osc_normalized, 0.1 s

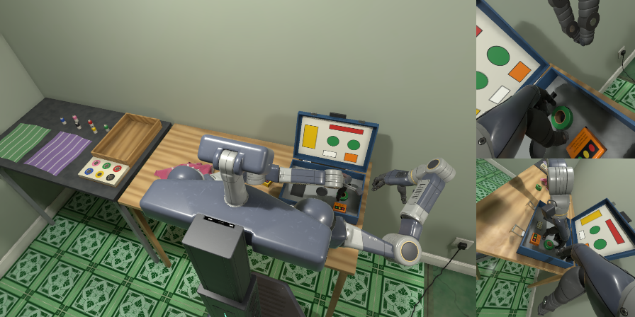R 450 -448 153, 0 0 -100, 28 96 0, 96, tips 15 -12 123, 21 106 124, 4 106 125, -13 107 122, -28 104 102. L 486 -277 43, -1 -1 -100, -96 27 1, 39, tips 15 -10 125, 15 -84 125, 6 -44 74, -10 -40 66, -21 -40 59. Base. Camera -428 -274 1250, 59 32 -74, 37 -92 -10

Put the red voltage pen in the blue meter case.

[0.000, 0.000, 0.000, 0.000, 0.000, 0.000, -1.00, 0.000, 0.000, 0.000, 0.000, 0.000, 0.000, 0.000, 0.000, 0.000, 0.000, 0.000, 0.000, 0.000, 0.000, 0.000, 0.000, 0.002, 0.037, 0.000, 0.000, 0.000, 0.18, 0.000, 0.000, 0.000, 0.000, 0.000, 0.000, 0.000, 0.000, 0.000, 0.000, 0.000, 0.000, 0.000, 0.000, 0.000, 0.000, 0.000, 0.000]
